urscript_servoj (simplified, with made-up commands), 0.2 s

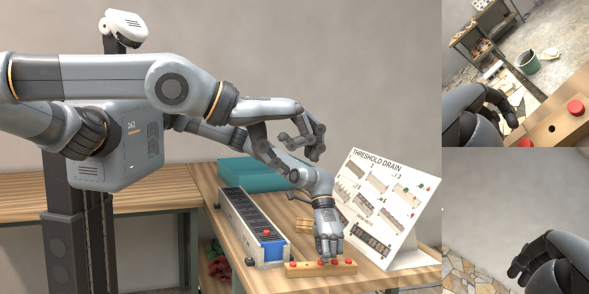R joints 51 117 -41 117 124 -24 -8, 588 -343 425, 45 22 -87, 79 37 50, 31, tips 17 23 124, 26 71 124, 6 70 124, -13 40 66. L joints 56 44 -63 84 86 -46 -26, 634 65 47, 2 -3 -100, -39 92 -3, 16, tips 17 -24 108, 26 -68 109, 6 -44 75, -13 -40 66. Torso joints 685. Base. Camera 645 -904 565, -30 93 -21, 95 30 0
right: servoj([0.8916, 2.0348, -0.7087, 2.0465, 2.1609, -0.4186, -0.1380])
right: rq_move(173)
right: set_thumb([0.017, 0.023, 0.124])
right: set_index([0.026, 0.071, 0.124])
right: set_middle([0.006, 0.070, 0.124])
right: set_ring([-0.013, 0.040, 0.066])
left: servoj([0.9691, 0.7640, -1.1075, 1.4603, 1.5002, -0.8004, -0.4554])
left: rq_move(213)
left: set_thumb([0.017, -0.024, 0.108])
left: set_index([0.026, -0.068, 0.109])
left: set_middle([0.006, -0.044, 0.075])
left: set_ring([-0.013, -0.040, 0.066])
set_torso([0.685])
set_base([0.000, 0.000, 0.0000])

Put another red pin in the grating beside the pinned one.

right: set_index([0.025, 0.070, 0.124])
right: set_middle([0.006, 0.071, 0.124])
left: servoj([0.9645, 0.7547, -1.1095, 1.4472, 1.4988, -0.7949, -0.4646])
left: rq_move(212)
left: set_thumb([0.017, -0.023, 0.107])
left: set_ring([-0.013, -0.040, 0.067])
set_base([0.000, 0.000, -0.0004])
